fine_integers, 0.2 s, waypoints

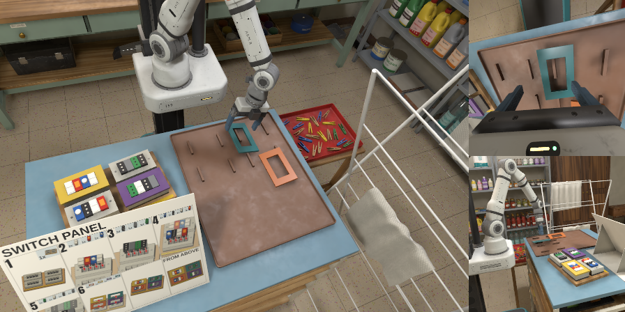R 405 168 938, 1 -25 -97, 4 97 -25, 99. Base. Camera 1052 -190 1779, -51 28 -81, 35 93 10
40462,16849,93794,567,30984,-3950,9890,0,0,0

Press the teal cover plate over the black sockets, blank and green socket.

40017,18262,91958,-227,31084,-4016,9890,-23,0,-1
